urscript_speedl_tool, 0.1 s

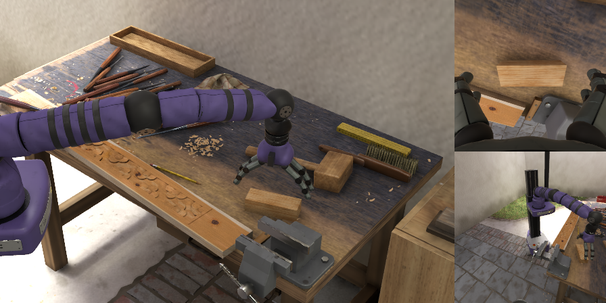R 129 1130 1439, 0 100 0, 95 0 -31, 126, tips 18 -95 133, 18 94 134, -18 94 134, -18 -94 133. Camera 1204, 0 58 82, 100 -1 0

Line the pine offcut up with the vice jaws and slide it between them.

speedl(in_tool([-0.004, 0.003, -0.003, 0.01, -0.01, 0.08]), a=5)
rq_move(0)
set_thumb([0.000, 0.000, 0.000])
set_index([0.000, 0.000, 0.000])
set_middle([0.000, 0.000, 0.000])
set_ring([0.000, 0.000, 0.000])
